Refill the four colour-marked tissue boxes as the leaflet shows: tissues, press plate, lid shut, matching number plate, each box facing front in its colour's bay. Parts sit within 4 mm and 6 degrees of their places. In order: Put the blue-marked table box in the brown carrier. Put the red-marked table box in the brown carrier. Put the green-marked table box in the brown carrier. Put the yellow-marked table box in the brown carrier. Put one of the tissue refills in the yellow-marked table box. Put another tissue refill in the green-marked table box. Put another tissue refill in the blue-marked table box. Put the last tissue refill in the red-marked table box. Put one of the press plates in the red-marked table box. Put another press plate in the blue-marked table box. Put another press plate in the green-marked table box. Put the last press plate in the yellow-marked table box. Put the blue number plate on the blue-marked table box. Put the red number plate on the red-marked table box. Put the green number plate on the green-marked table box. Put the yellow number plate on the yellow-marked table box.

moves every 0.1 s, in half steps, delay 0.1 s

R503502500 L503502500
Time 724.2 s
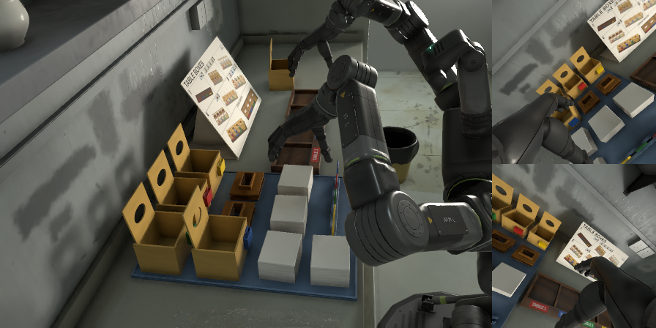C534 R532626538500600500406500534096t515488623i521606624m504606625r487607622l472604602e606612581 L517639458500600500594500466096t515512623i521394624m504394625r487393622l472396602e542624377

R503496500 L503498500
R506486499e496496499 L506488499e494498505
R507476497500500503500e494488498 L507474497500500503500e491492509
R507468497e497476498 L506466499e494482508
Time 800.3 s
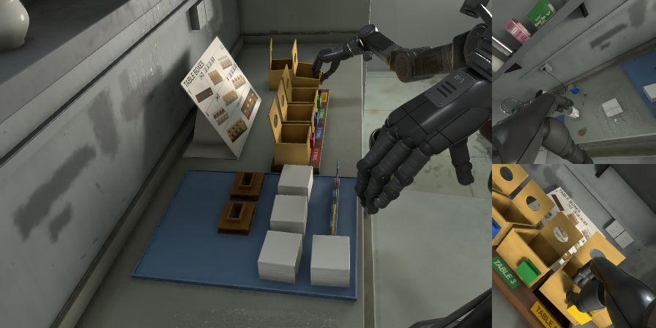C534 R550674638459590511409459494001t515538624i521555626m504553625r487550621l472550609e610637563 L540582351500600500599500513096t515512623i521394624m504394625r487393622l472396602e607583309

R500500493 B500498500
R500500493 B499497501
R501500491t499514495l499500500 B499496501
R503500490 B499494501
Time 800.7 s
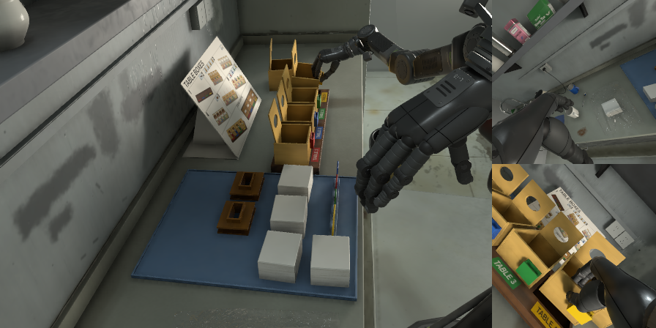C534 R549674637459591511409459494001t515538624i521555626m504553625r487550621l472550609e611639563 L540582352500600500599500513096t515512623i521394624m504394625r487393622l472396602e607583310

R502500487 B499493501
R502500484 B498492501
R501500481 B498492501
R502498480 B498491501
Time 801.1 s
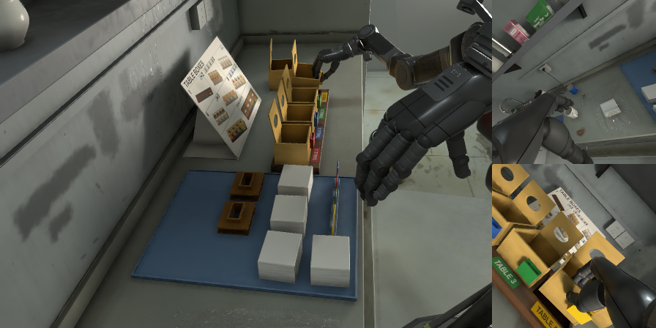C534 R550674638459591511409460494001t515538624i521555626m504553625r487550622l471550609e611644563 L540582355500600500599500513096t515512623i521394624m504394625r487393622l472396602e608583313

R504500478l502499500 B498490501
R504500478 B498489502
R504500478 B498488502
R503502475500502500500 B497487502
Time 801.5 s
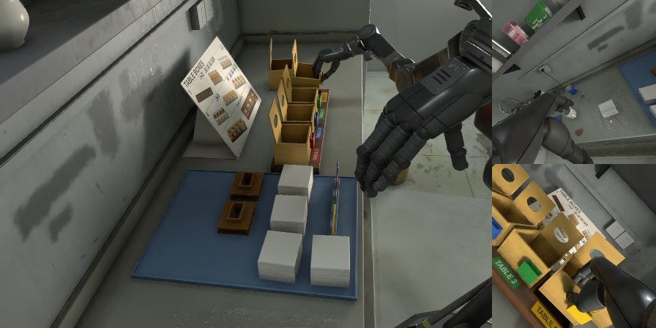C534 R550674637459590511409459494001t515538624i521555626m504553625r487550622l472550609e612649564 L541582359500600500599500514096t515512623i521394624m504394625r487393622l472396602e608583317

R503502472 B497487502
R504500471l499500500 B497486502
R504498471 B497486502
R504500471 B497485502
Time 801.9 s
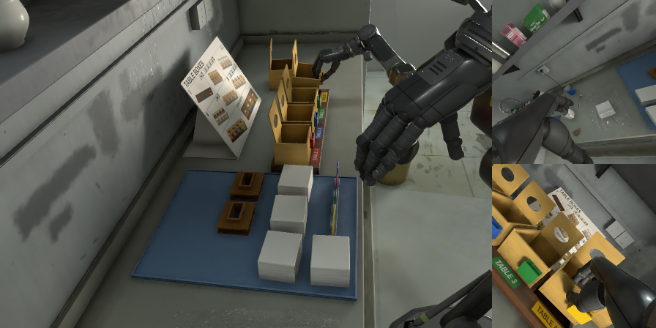C534 R550674637459591511409460494001t515538624i521555626m504553625r487550622l472550610e613655565 L542582365500600500599500514096t515512623i521394624m504394625r487393622l472396602e610583323

R504502471 B497485502
R503500468500502500500 B497484502
R503500468 B497484502
R503500468 B497483502
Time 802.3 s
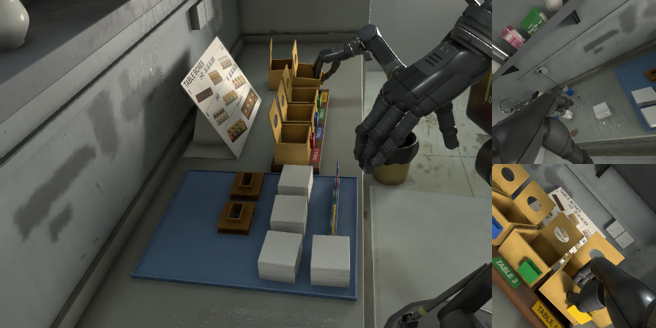C534 R550674637459591512409460494001t515538624i521555626m504553625r487550622l471551610e614661566 L543582371500600500599500515096t515512623i521394624m504394625r487393622l472396602e611583329

R503500465 B497483502
R504500466l501499500 B497483503
R504500466499502502500 B497484503
R504500466 B496484502
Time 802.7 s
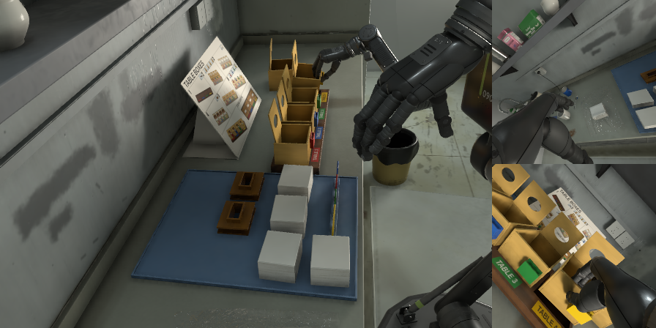C534 R550674637459591511409460494001t515538624i521555626m504553625r487550622l471550610e615665568 L544582378500600500599500516096t515512623i521394624m504394625r487393622l472396602e612583337

R504500466 B496484502
R505500469 B497483502
R504502471500500500500 B497483503
R502502470 B497484502
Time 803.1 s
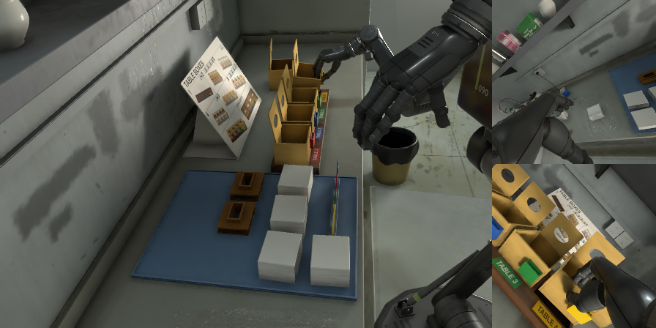C534 R551674637459590511409459494001t515538624i521555626m504553625r487550622l472550610e616669570 L545582384500600500599500516096t515512623i521394624m504394625r487393622l472396602e613583344

R502502470 B497485502
R503500468500502500500 B497485502
R503498468 B497486502
R503500472 B497486502
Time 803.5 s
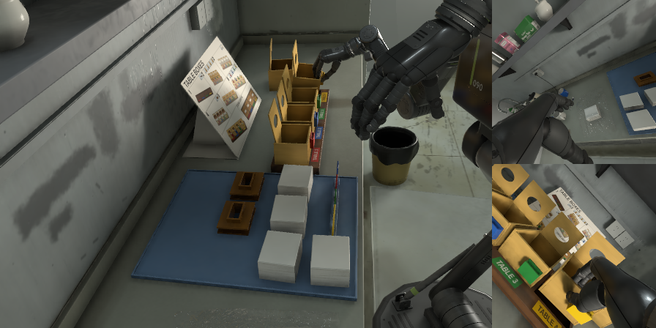C534 R550674637459591511409460495001t515538624i521555626m504553625r487550622l472550610e617673572 L546582391500600500599500517096t515512623i521394624m504394625r487393622l472396602e614583351

R503500475 B497486502
R503502475 B498487502
R504500478 B498488502
R502500477 B498489502
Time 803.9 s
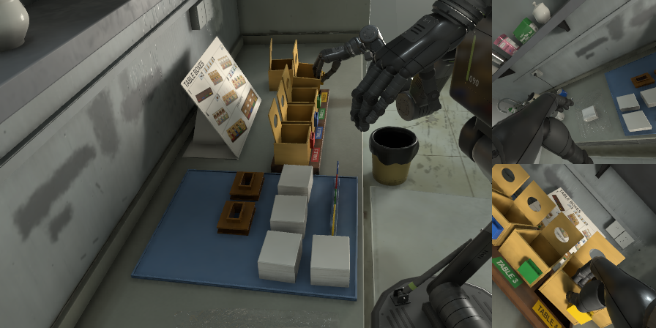C534 R550674637459591511409460494001t515538624i521555626m504553625r487550622l472550610e618675573 L546582396500600500598500518096t515512623i521394624m504394625r487393622l472396602e615583356

R502500480502502501500 B498490501
R503500482 B498491501
R503502482 B498492501
R502500484 B498493501
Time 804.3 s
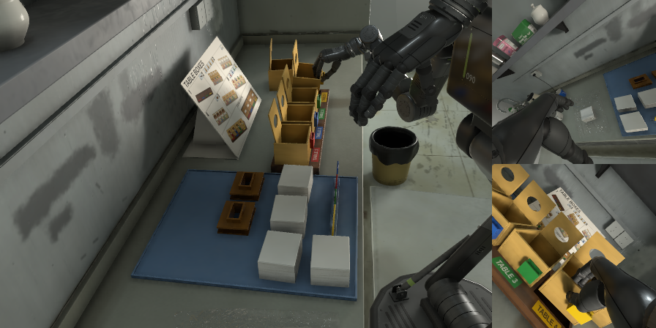C534 R550674637459590512409459494001t515538624i521555626m504553625r487550622l472550610e618677574 L547582400500600500598500518096t515512623i521394624m504394625r487393622l472396602e616583361

R500500486 B499493501
R501500488 B499494501
R499502492 B499496501
R500502493 B499497500
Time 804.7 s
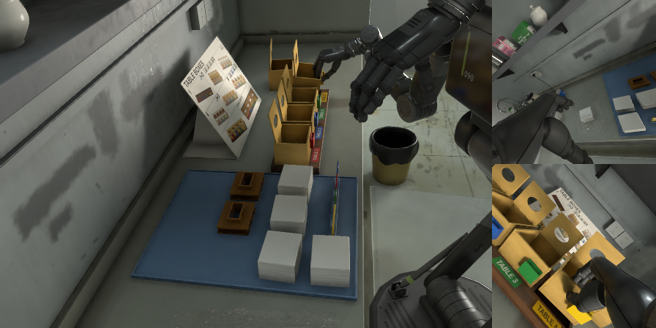C534 R551674637459591512409460494001t515538624i521555626m504553625r487550622l472550610e619677575 L547582403500600500598500518096t515512623i521394624m504394625r487393622l472396602e616583364

hold
R501500496
hold
hold
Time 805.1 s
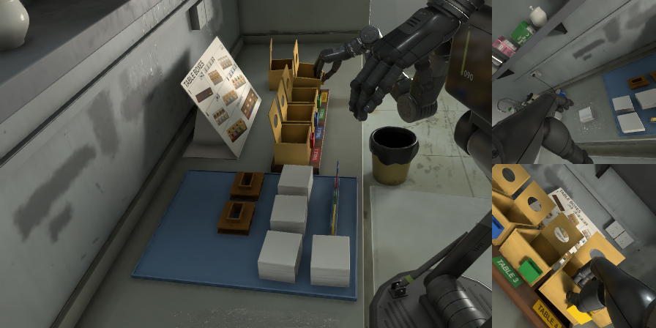C534 R551674637459590512409459494001t515538624i521555626m504553625r487550622l472550610e619678575 L547582403500600500598500518096t515512623i521394624m504394625r487393622l472396602e616583365

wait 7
R500502500
hold
hold
hold
hold
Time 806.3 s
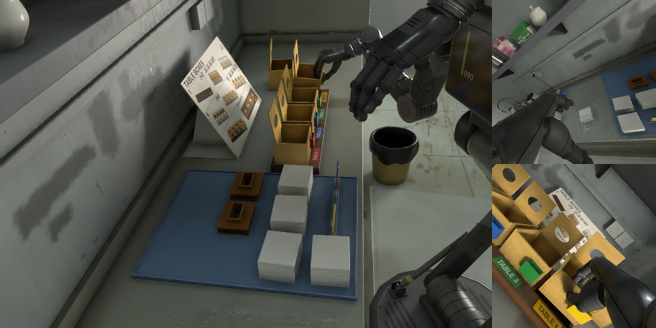C534 R551674637459590512409459494001t515538624i521555626m504553625r487550622l472550610e619678575 L547582403500600500598500518096t515512623i521394624m504394625r487393622l472396602e616583365

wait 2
R496508502500502500500
R494516505
R495518504497502500500
R498516499
R505510493
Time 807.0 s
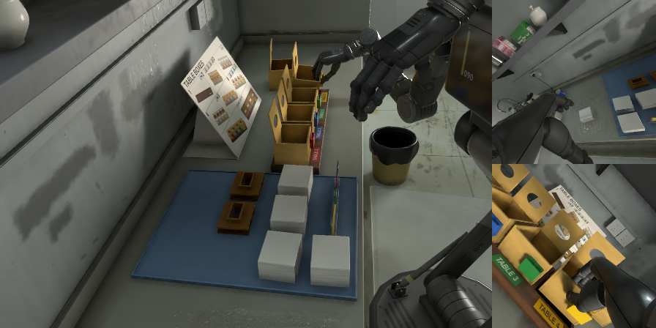C534 R550677638459591511409460496001t515538624i521555626m504553625r487550622l472550610e619678575 L547582403500600500598500518096t515512623i521394624m504394625r487393622l472396602e616583365

R510506490
R507510497494498501500
R503516507488498503500t499513496
R499516509490500500500
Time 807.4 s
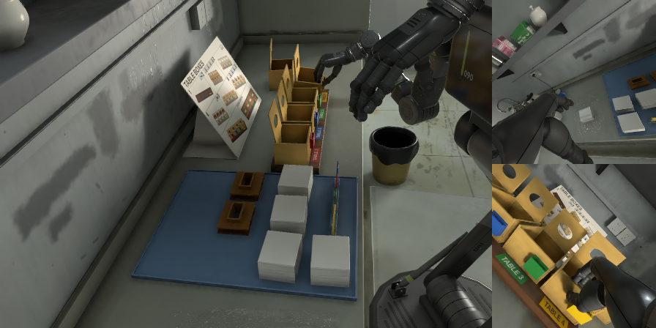C534 R551679637459591509409459496001t515538624i521555626m504553625r487550622l472550610e620678573 L547582403500600500598500518096t515512623i521394624m504394625r487393622l472396602e616583365

R495512507496500495500
R490508503498500489500
R488504503498500486500
R489502502498500486500
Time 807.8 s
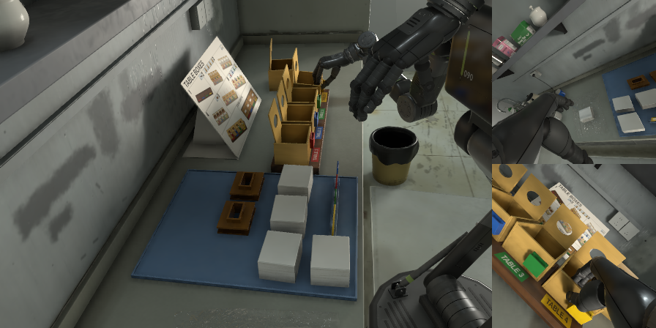C534 R550681638462593504407462498001t515538625i521555626m504553625r487550622l472550610e619677576 L547582403500600500598500518096t515512623i521394624m504394625r487393622l472396602e616583365

R492502501499500492500
hold
R498502499501500498500
hold
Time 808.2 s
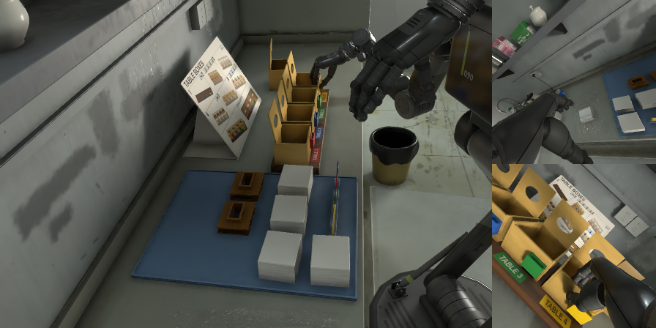C534 R549681639469595503405469498001t515538625i521555626m504553625r487550622l472550610e618676579 L547582403500600500598500518096t515512623i521394624m504394625r487393622l472396602e616583365

hold
Rt499510496i499492497r500499499
Rt500503499i500497499m500499500r500499500
Rt500499500i500501500m500501500r500501500l500501500
Rt500499500i500501500m500502500r500501500
Rt500498500i500502500m500502500r500502500l500503500
Rt500498500i500502500m500503500r500503500l500503500
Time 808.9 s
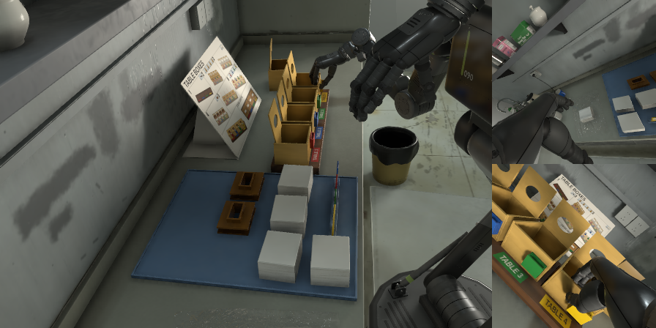C534 R549681638469595504405470498005t515536625i521557626m504554625r487551622l472551610e618676579 L547582403500600500598500518096t515512623i521394624m504394625r487393622l472396602e616583365

Rt500495500i500506500m500506500r500507500l499507500
Rt500491500i500510499m500510500r500513500l500516500
Rt500493499i500508499m500509500
Rt500496500r500508500l501508499
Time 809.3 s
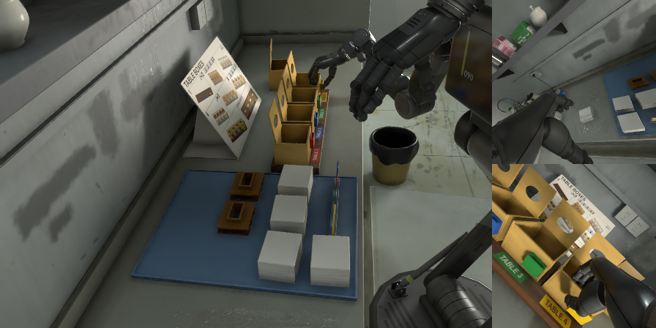C534 R549681638469595504405469498020t515529625i521564626m504563625r487561622l471564610e618676579 L547582403500600500598500518096t515512623i521394624m504394625r487393622l472396602e616583365

Rt500499500i500501500m500502501l501503499
hold
hold
hold
R500482500
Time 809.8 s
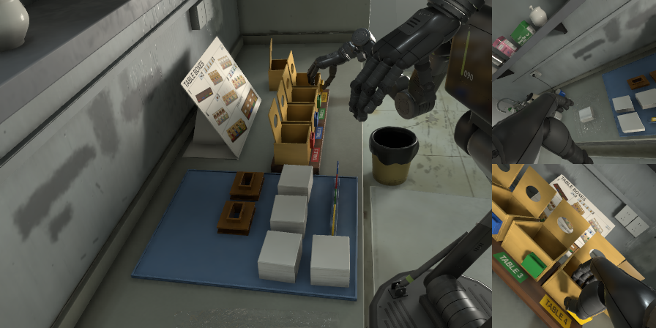C534 R549681638469595504405469498025t515527624i521567625m504566626r487567622l472569609e618676579 L547582403500600500598500518096t515512623i521394624m504394625r487393622l472396602e616583365

R498462499t500498500i500502500m500503500r500503500l500502500
R497454490t500492500i500508500m500508500r500508500l500508500
R496460478498498499500t500487500i500513500m500513500r500512500l500512500e487496505
R489470450500494500500t500484500i500516500m500516500r501513500l500516500
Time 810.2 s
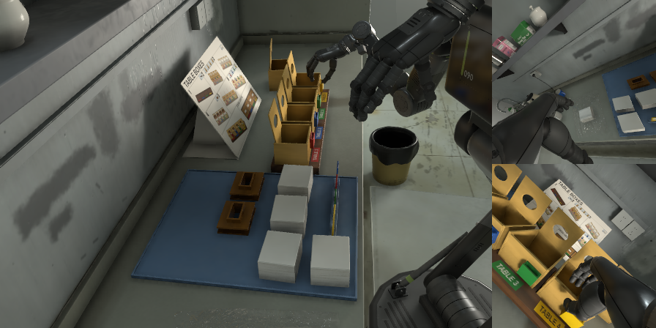C534 R549673637469595504405469498035t515522624i521572625m504572626r487572622l472575609e618675581 L547582403500600500598500518096t515512623i521394624m504394625r487393622l472396602e616583365

R482480423503488500500t500483500i500517500m500517500r501515500l500515499
R479486406504482498500t500483500i500517500m500517500r500517500l500513498
R477486398503478495500t500484500i500517500m500517500r500518500l500511496
R477484398503478495500t500485498m500515499r500514500l500511495e491508471
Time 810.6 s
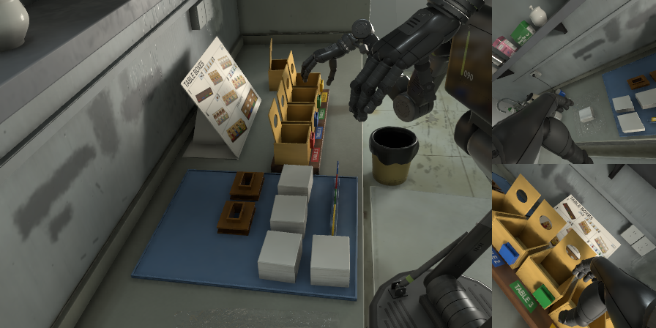C534 R545669620470595503405471488079t515500625i521595626m504594626r488593622l472595607e617677577 L547582403500600500598500518096t515512623i521394624m504394625r487393622l472396602e616583365

R476484396505478496500i500507498r500508500l500507496e487508471
R476486396504478498500r500506500l500506497e501504488
R475486398502476497500e511500505
R475486398503476495500e498498503
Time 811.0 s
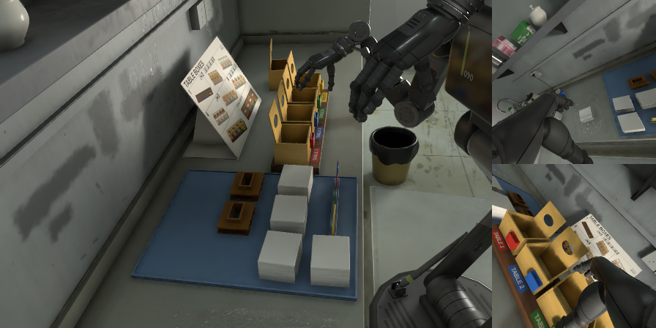C534 R540665597473596502408474471096t515488623i521601626m504606625r488606622l473602604e616679571 L547582403500600500598500518096t515512623i521394624m504394625r487393622l472396602e616583365

R475486398505476496500e493496510
R475488398504476498500e489494519
R473488397504474498500e475494511
R471490396505474496500e458494497
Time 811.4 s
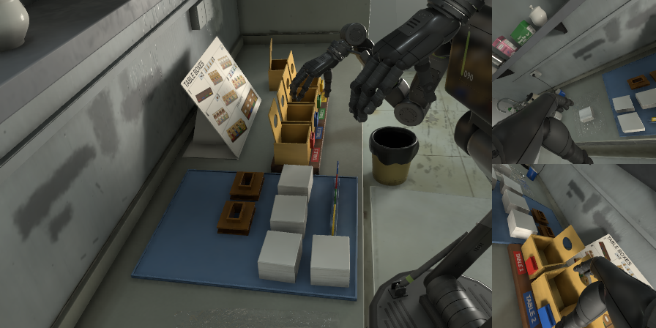C534 R535662574475597501414479454096t515488623i521601626m504606625r488607622l472604603e616678574 L547582403500600500598500518096t515512623i521394624m504394625r487393622l472396602e616583365

R470490397505472496500e457486509
R471494400505472496500e457482519
R472498399505472496500e448484504
R470502397503470495500e440490484
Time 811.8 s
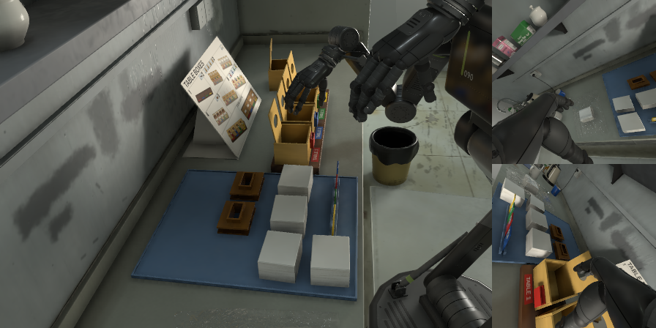C534 R529659551478598501425484436096t515488623i521601626m504606625r488607622l472604603e607675575 L547582403500600500598500518096t515512623i521394624m504394625r487393622l472396602e616583365

R469506399503470495500e439488471
R469512399505468496500e442488464
R471520400505466496500e446488462
R469528402505466496500e450488459
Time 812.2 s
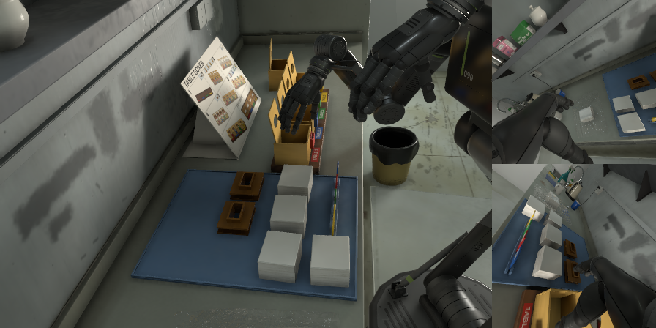C534 R523661529482598501441490420096t515488623i521601626m504606625r488607622l472604603e594672570 L547582403500600500598500518096t515512623i521394624m504394625r487393622l472396602e616583365

R470536407507464497500e458486460
R473546417508464496500e466488461
R478552428506466495500
R484546447502474497500
